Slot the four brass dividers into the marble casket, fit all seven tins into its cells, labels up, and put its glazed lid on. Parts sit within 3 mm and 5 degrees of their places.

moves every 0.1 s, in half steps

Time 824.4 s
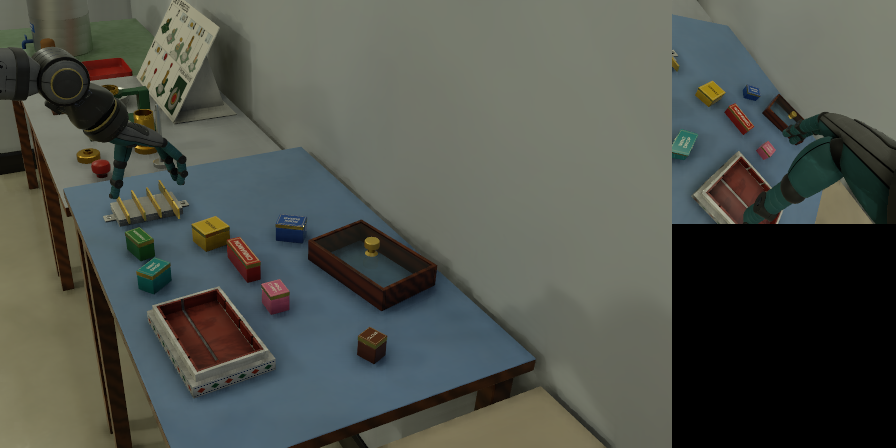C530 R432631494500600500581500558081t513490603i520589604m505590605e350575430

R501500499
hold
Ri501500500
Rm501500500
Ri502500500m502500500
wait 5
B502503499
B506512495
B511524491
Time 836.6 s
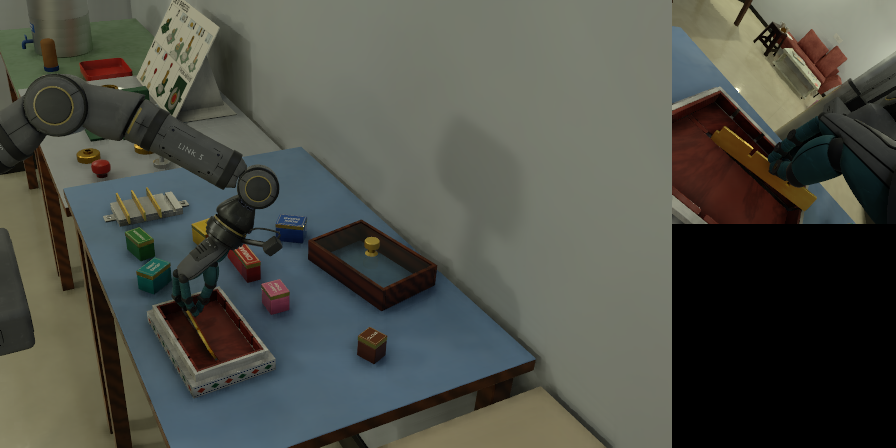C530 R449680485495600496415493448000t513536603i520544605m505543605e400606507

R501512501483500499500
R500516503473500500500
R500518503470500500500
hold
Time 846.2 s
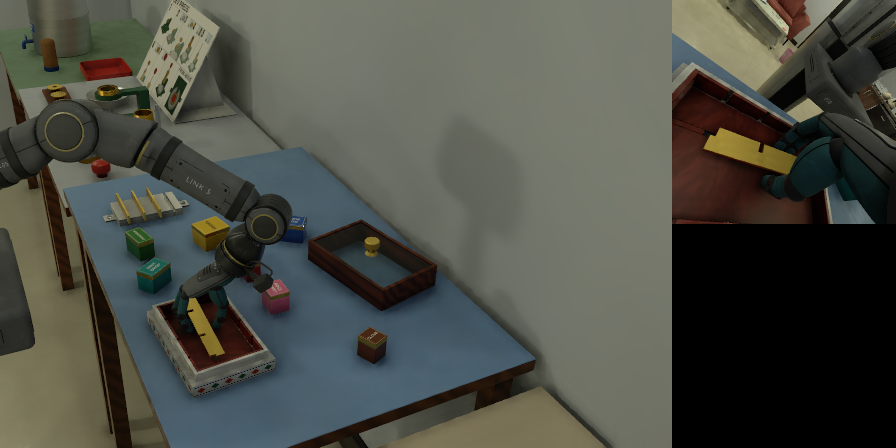C530 R451689486499600503400499490029t512519604i520560605m506561605e406613500

Rt501499500
hold
Rt501498501
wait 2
R500498500
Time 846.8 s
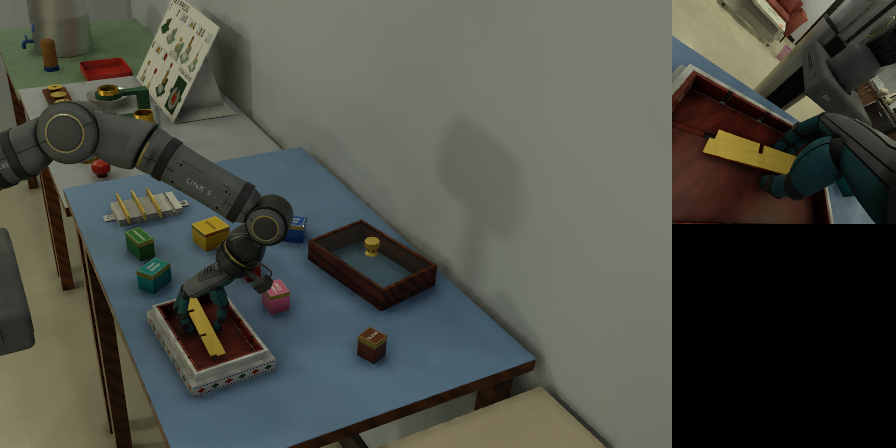C530 R451689486499600502400499492029t513519605i520560605m506561605e406613500

R503496500m500499500
R503494500501496501500
R504490502503494503500
R504490502506490503500t500501499
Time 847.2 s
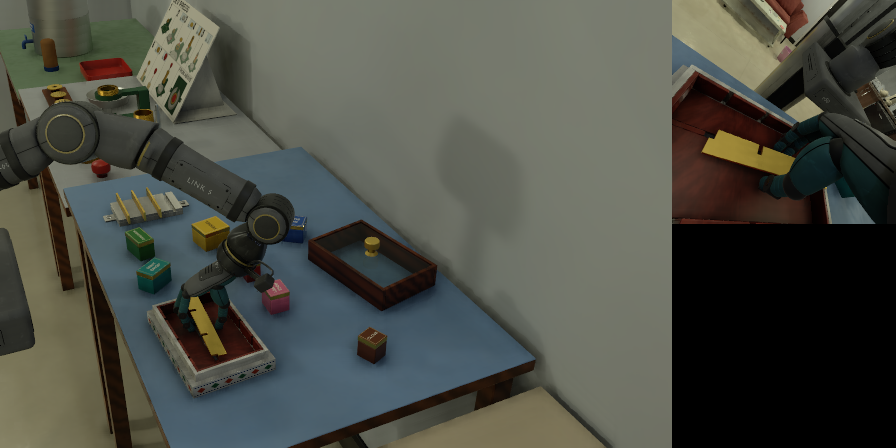C530 R452688486498600503400499491030t513518605i520560605m506560605e406613500

R507490502508488503500
R507490502508482503500
R508490503508478503500
R508492506510474502500
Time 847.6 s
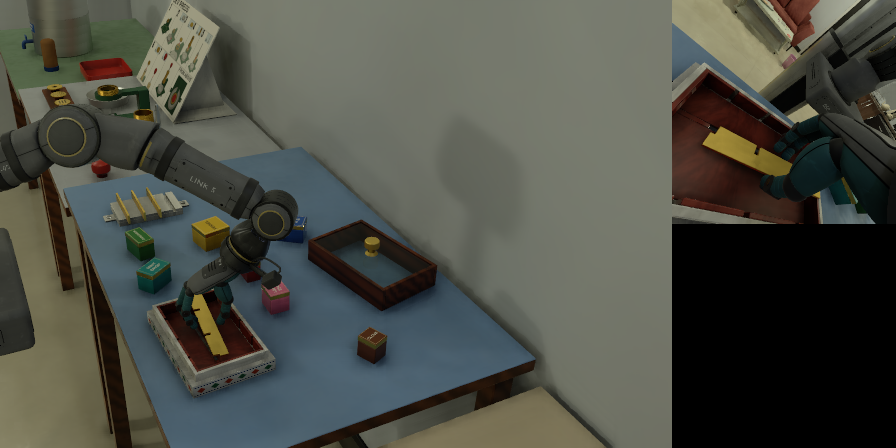C530 R453687486496600507402498482029t513519604i520560605m506560605e407614499

R507492507510472502500
R507494507508470500500
R507494507508470500500
R507494507506474500500
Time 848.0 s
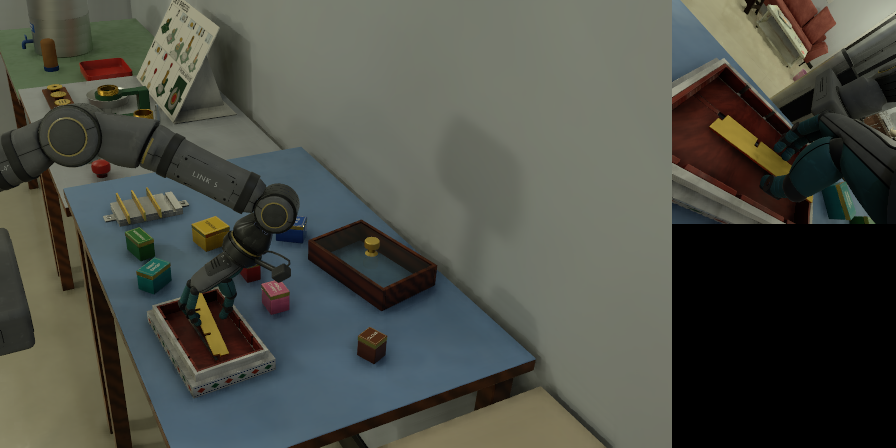C530 R454686488494599511406498466029t513519604i520560605m506560605e407614500

R505494506504480499500
hold
hold
R500500500500498500500
